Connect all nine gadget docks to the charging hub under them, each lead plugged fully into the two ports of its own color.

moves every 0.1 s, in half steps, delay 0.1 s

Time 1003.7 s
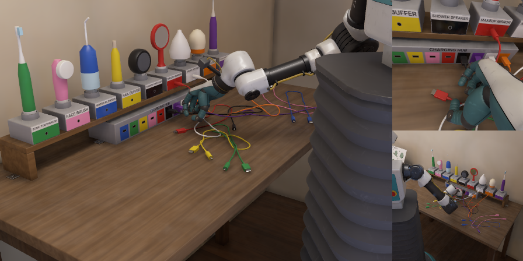C522 R495622579461589478450500587015t517526606i517568608m506544574r490540566l479539559e605563563

R474532478500506500500
R482532485
R491528492
R498522497
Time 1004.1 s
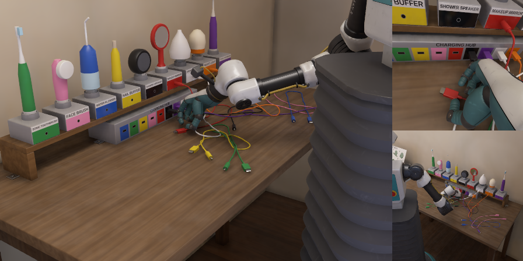C522 R491628576460589479453500588015t517526606i517568608m506544574r490540566l479539559e601570555

R499510498
hold
R501502497
Rl500501500
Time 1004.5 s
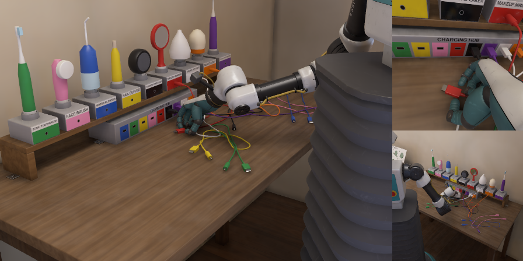C522 R491631576460589479453500588015t517526606i517568608m506544574r490540566l479539559e600571553

R501502497500502500500i499501500
Rt499499500l500501501
hold
Rt500504500i500496500
R502500499t500504501l500499500
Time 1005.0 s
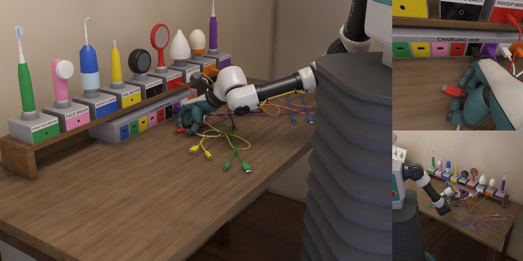C522 R491631576460589479454500589015t517526606i517568607m506544574r490540566l479540560e600571553

Ri500496501
Rt500503500i501495500
Ri501495500
R499498498t500498500i501495500
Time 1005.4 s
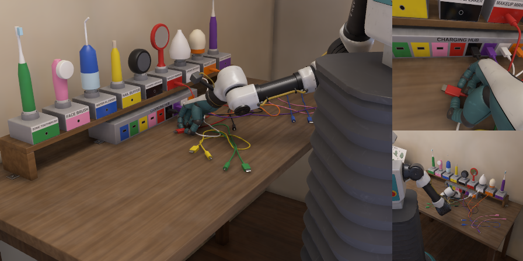C522 R491631576460589479454500589008t518530606i518563608m506544574r490540566l479539560e600571553

R499498498t499496500i500495500
Ri500495500
R501500497i500495500
Ri501495500
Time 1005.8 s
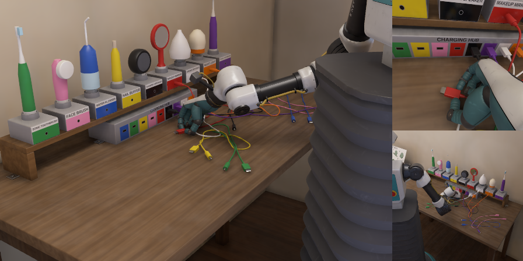C522 R491631576460589479454500589009t517527606i518557608m506544574r490540566l479539560e600571553

Rt500502500i500498499
Rt500507498i501495496m500500498r500500498l500501498
Rt501512496i502491494m500500497r500500497l501500497
Rt501513495i503488493m500500497
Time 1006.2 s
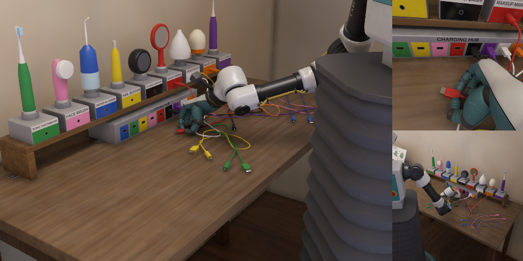C522 R491631576460589479454500589006t518529606i518557608m506544573r490540565l479539559e600571553

Rm500500497r500500497l501501497
R500500500t500512494i503485492m500500497r500500497l501500497
Rt500512493m500500497
Rm500500497r499500497l500500498
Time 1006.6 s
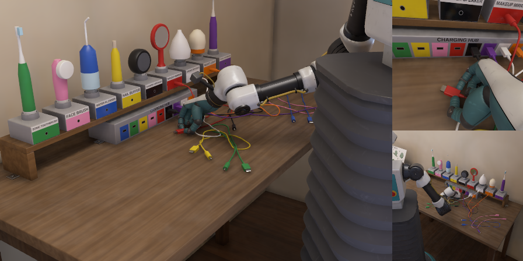C522 R491630576459589479454500589005t519531607i518558609m507544569r491540561l480539555e600571553

hold
R499498498t500515491i504482489m500500497r500500497l500500498
R499482498t501520488i505477485m500500497r500501498l500501498
R500460500500502500500t501521487i505477484r500501498
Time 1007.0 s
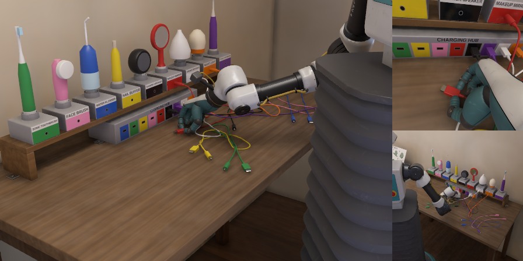C522 R491630576460589479454500589005t519531607i518558609m507544566r490540559l479540553e600571553

R500440500500514500500t501518490i505479487m500501498r500501498l500501499
R500434500502530499500t500514492i503483490m500501498r500501498l500501498
R500450500502544499500t500512493i503485491
R501474502502554499500t500514491i504483489m500501499r499501499l500501499
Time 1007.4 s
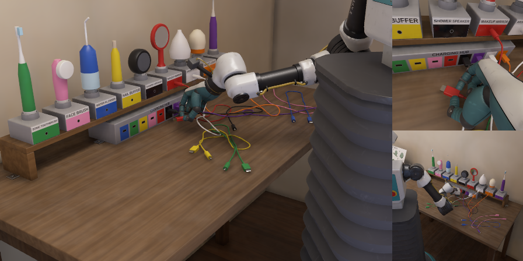C522 R491619577457589485466500594005t519531608i519558610m507545563r490541556l478541551e601569556

R499488503502560499500t500516490i503481487r499502499
R499492503503560498500t501518489i505479486
R499494503503560498500t501520487i505478484
R499496503503560498500t501522485i505476482
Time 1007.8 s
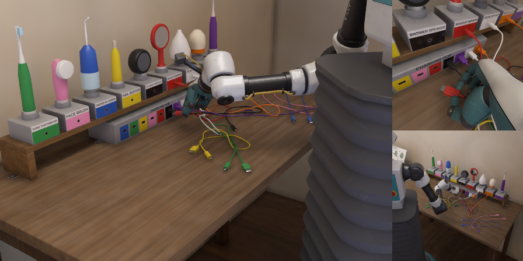C522 R491617579456590507512499599005t519531608i518558610m507545562r490543555l478542551e590577543

R498496504502560499500
R494500506502558499500t500521487i505478484
R485514513501546497500t501521486i505477483
R474530519501534497500t500517489i504480486
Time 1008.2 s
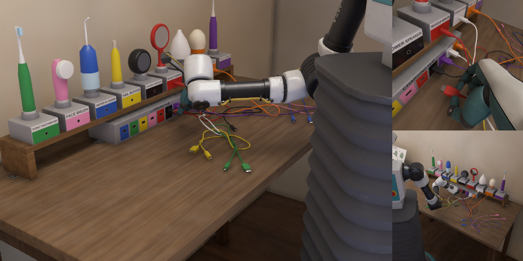C522 R490618581462590523549498587005t519531608i518558610m507545562r490543555l478542551e575578534

R469532522501520497500t499512492i503484490m500500499r500501499l500501499
R468522521
R480510514t500515491i504482488m500499500l501500500
Rt500514492i503482489m500500501l500499501
